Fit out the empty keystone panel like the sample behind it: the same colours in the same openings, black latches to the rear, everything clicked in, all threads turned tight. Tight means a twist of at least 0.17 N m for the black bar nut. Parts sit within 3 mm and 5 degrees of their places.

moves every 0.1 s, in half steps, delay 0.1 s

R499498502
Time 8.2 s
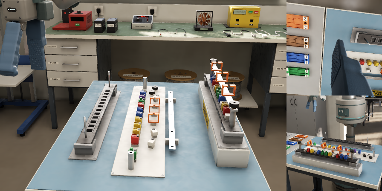C522 R442552421501600500523500597090e397408449

B498505500
B492515500
B487526500
B485529500
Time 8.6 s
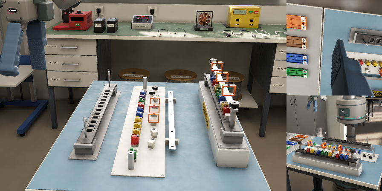C522 R441552426500600500523500597090e395408455

B489522500
hold
hold
hold
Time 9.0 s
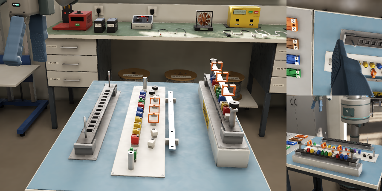C522 R440552433500600500523500597090e394409461

hold
hold
hold
hold
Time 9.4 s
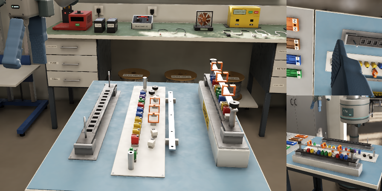C522 R439552433501600500523500597090e394408461

hold
hold
hold
R517510510500500500460
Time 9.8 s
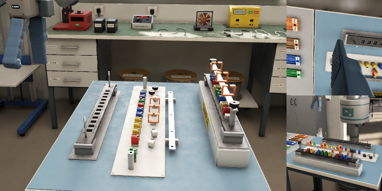C522 R440552433501600500523500597090e394409461

R538526520500500500460
R560544529500502500460
R572552534500502500460
R577556537500502498475
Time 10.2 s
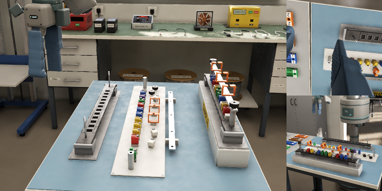C522 R451561438500600500524500597050e405416461

R580556538500504498500
R578556538500504498500
R578558537499504498500
R580558536499504498500
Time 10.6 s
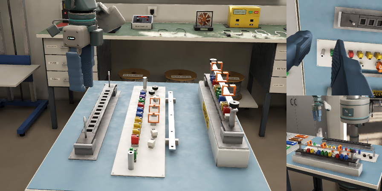C522 R468573446500600500527500596036e419430464

R581556536499506498500
R579556536499506498500
R580558537501504498500
R578558536501504497500
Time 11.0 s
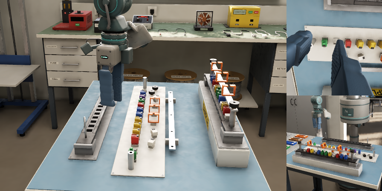C522 R486586453499600500531500595036e430446469

R578558534499504498500
R574564532499504498500
R569568529501504496500
R555572525
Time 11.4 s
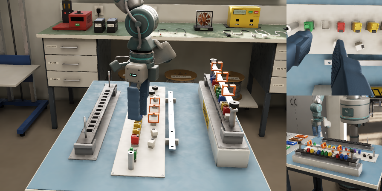C522 R504602461500600500534500594036e438466473

R540570517499502498500
R523560511
R510542505
R500520500
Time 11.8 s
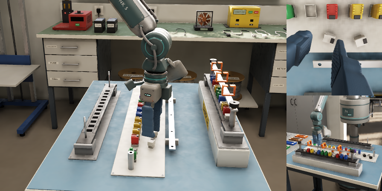C522 R509614463499600500535501594036e441482475

R497504499
R497498499501500497500
hold
hold
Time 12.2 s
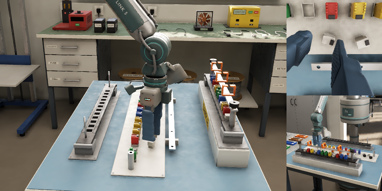C522 R508615463501600500535500594036e441483475

hold
R498496501
R496494501
R496492501
hold
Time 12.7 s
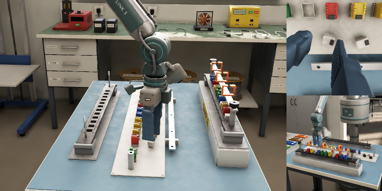C522 R508614463501600500535500594036e441482475

hold
hold
R496502501500506500500
R495508504500510500500
R497518503500508500500
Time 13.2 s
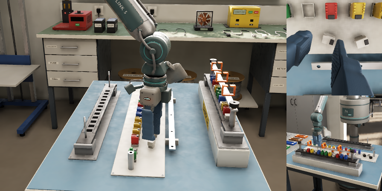C522 R508615463501600500537500593036e441483475

R498524501
R497526499
R495524498
R497516497
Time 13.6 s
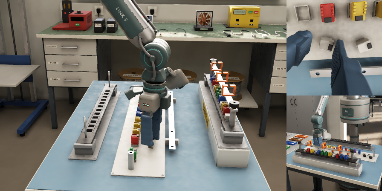C522 R508620464500600500539500592036e441488475

R495510498
R497500497
hold
hold
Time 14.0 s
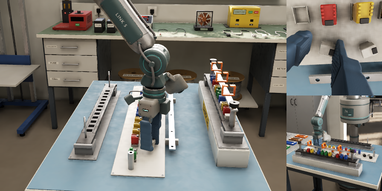C522 R508622463501600500539500592036e441489474

R498498501500500500464
hold
hold
hold
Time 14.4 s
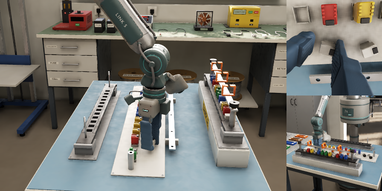C522 R508622463500600500539500592021e441490475

hold
hold
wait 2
R496474500500504500500
R490450502500510500500
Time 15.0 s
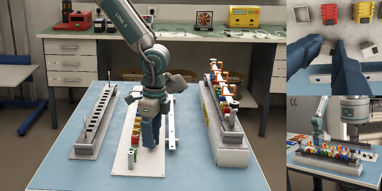C522 R508621463501600500540500591021e441488475

R477430503500522500500
R461428505500536500500
R448436505500550500500
R436452508499558503500
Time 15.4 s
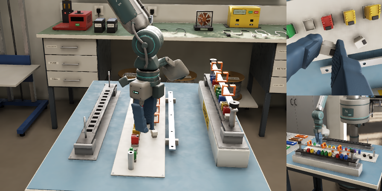C522 R501607464502600500562499578021e439469475

R429468510500562503500
R426478511500562500500
R424486509500564500500
R422492508501564503500
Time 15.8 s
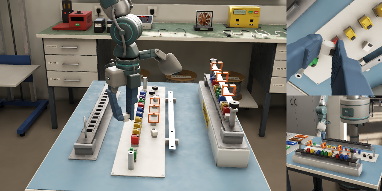C522 R486602466502600500591499542021e436456475

R421498510501560503500
R419504512499554502500
R422512511500544502500
R431520509500532500500
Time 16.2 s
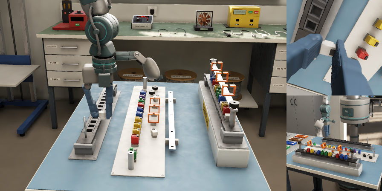C522 R469604468501600500600499503021e434451474

R452526507500518500500
R474528505500508502500
R490518502
hold
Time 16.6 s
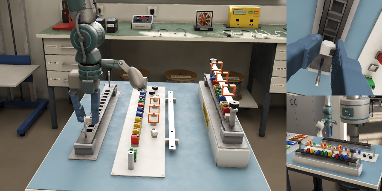C522 R463609469500600500600500494021e435454474

hold
hold
R496510500
R496524498
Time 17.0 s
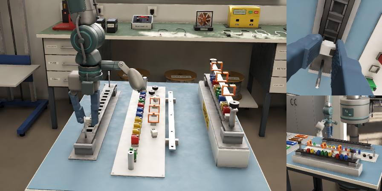C522 R462610469500600500600500494021e435455474

R496522498
R498512500
R498506502
hold
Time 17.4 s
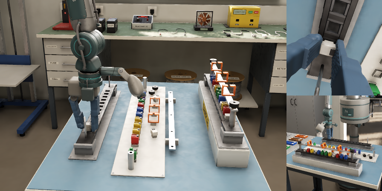C522 R462614468500600500600500494021e436458473

R500500500
hold
hold
hold
R498498500500500498512
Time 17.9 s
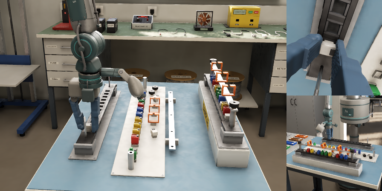C522 R462614468500600500600500494021e436458473

hold
hold
hold
hold
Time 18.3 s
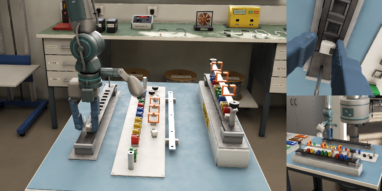C522 R462614468501600500600499494033e436458473

hold
hold
R498484500
R498472500
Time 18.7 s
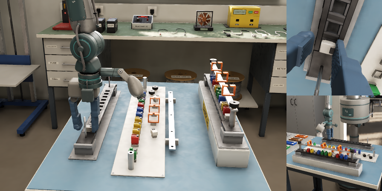C522 R462614468501600500600499494033e436458473

R496468500
R490474501
R478486501
R466498502
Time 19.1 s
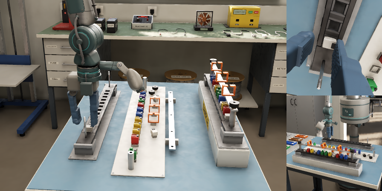C522 R462609468501600500600499494033e434453473

R472508504
R488514501
R496520500
R498520500
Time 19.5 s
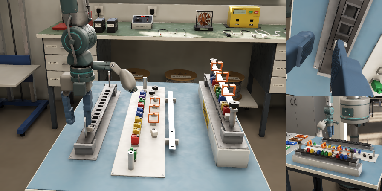C522 R457611469501600500600499494033e435455473

R498520502
R498524502
hold
R498522502
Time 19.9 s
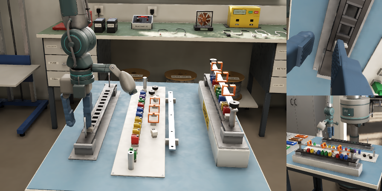C522 R457612469502600500600498494033e435455473

R498508502
R498492502500500502500
R498488502
hold
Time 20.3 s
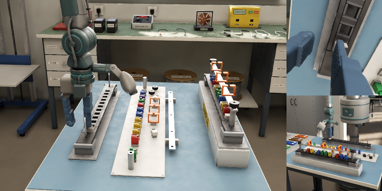C522 R458611469501600500600499494033e435454473

hold
hold
R510480497
R524464495
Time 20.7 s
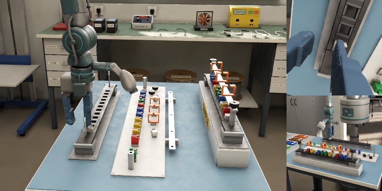C522 R457610469500600500600500494033e434453473

R552462491
R574470490
R591480487
R595490487
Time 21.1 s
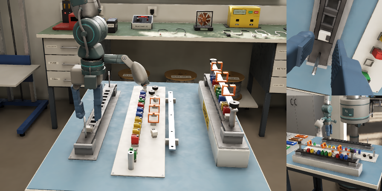C522 R470603467500600500600500494033e434452474

R595500487
R589508487
R577520488
R562530491
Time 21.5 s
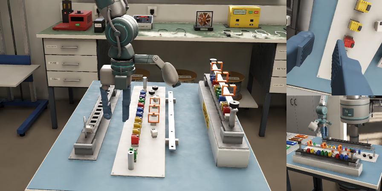C522 R490604464500600500600500494033e438463474

R538534494
R516532497
R502518500
R498504500
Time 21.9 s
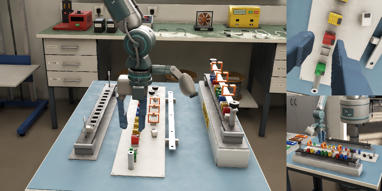C522 R498612463500600500600500494033e440472474

hold
hold
hold
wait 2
R498500500
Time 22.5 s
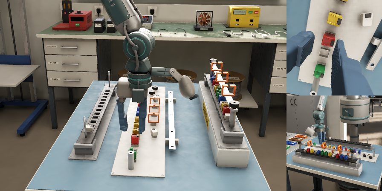C522 R497612463500600500600500494033e440472474

hold
hold
hold
R498514500500498498500
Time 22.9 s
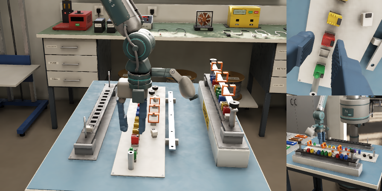C522 R498612463500600500600500494033e440472474

R498532500
R496540500
R496532500
R494518502
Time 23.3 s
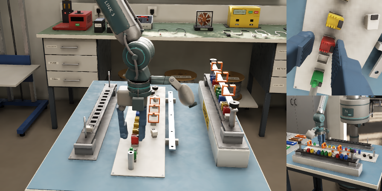C522 R497620463501600500600499495033e440478473

hold
hold
R498496500500500500467
hold
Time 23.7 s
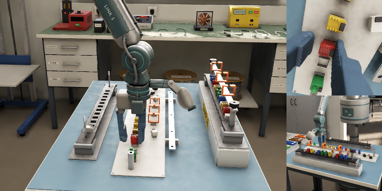C522 R497620463501600500600499495033e441479473

hold
hold
hold
hold
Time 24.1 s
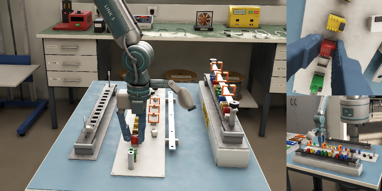C522 R497620463501600500600499495021e441479473

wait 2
R496476500
R492452502
R476430507
R457424516
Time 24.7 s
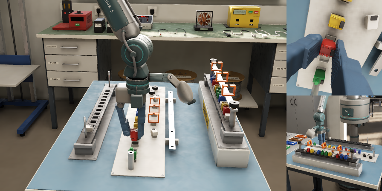C522 R495612463502600500600498495021e439470474

R435438526
R418460533
R408480535
R406492535
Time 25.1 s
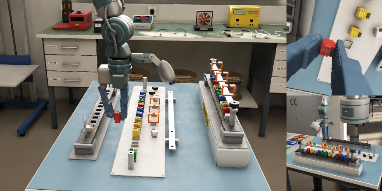C522 R479603470502600500600498495021e435454477

R414504533
R425512528
R449520519
R471524512
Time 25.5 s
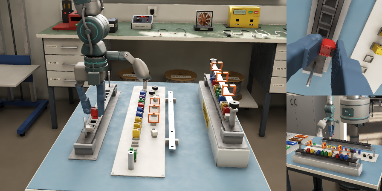C522 R464605475502600500600498495021e434450479

R486516505
hold
hold
hold
hold
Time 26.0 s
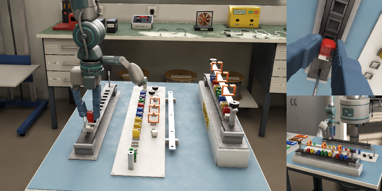C522 R463608476501600500600499495021e435452479

R498510500
R498520498
R498526498
R498524500
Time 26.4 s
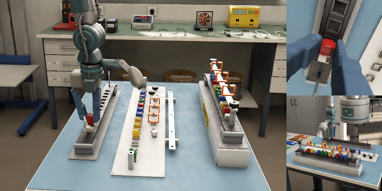C522 R463612476501600500600499495021e436456479

R498520500
R496518500498500500500
R496518500
R496524500
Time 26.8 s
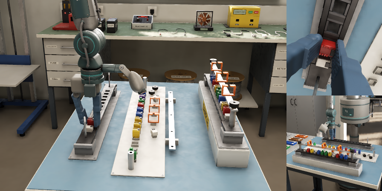C522 R463614476501600500600499495021e437458479

hold
hold
R498514500500500498500
R498504500
R498498500
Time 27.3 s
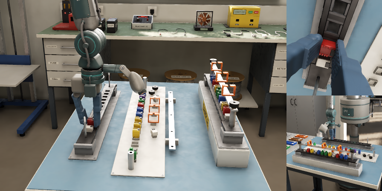C522 R463614476500600500600500495021e437458479

R498494500
R498492500
hold
hold
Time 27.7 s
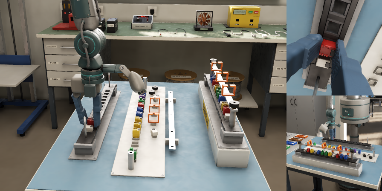C522 R463614476500600500600499495021e437458479

R498494500500500498512
R498496500
hold
hold
hold
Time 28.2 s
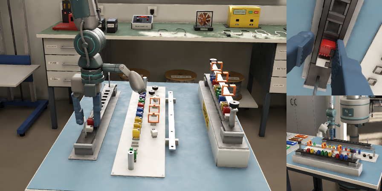C522 R463614476501600500600499495033e437457479

hold
R498478500
R506458500
R532448496
R560454495
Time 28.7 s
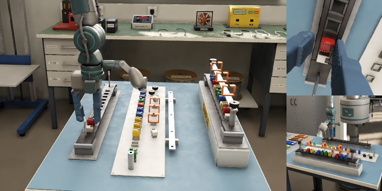C522 R464608476501600500600499495033e435452480

R582468492
R592484491
R592498491
R588508493
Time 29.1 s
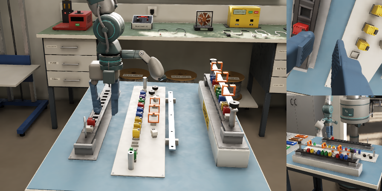C522 R482603474501600500600499495033e437456480

R576520494
R558532495
R532536496
R514530497
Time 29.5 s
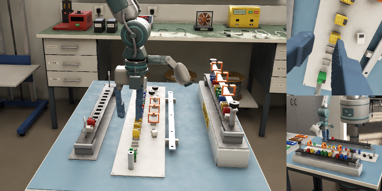C522 R498610473500600500600500495033e440469480

R502516500
hold
hold
hold
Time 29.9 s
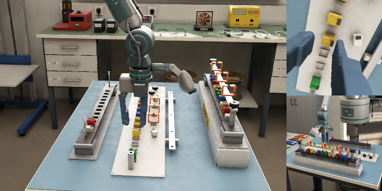C522 R498612473501600500600499495033e441471480

R498516498
R498534498
R496542498
R494532500
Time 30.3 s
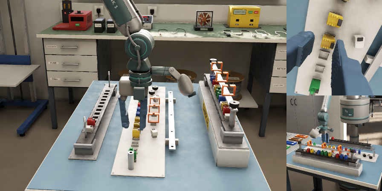C522 R498617473501600500600499495033e441476480

R494518500
hold
hold
R496496500500502500467
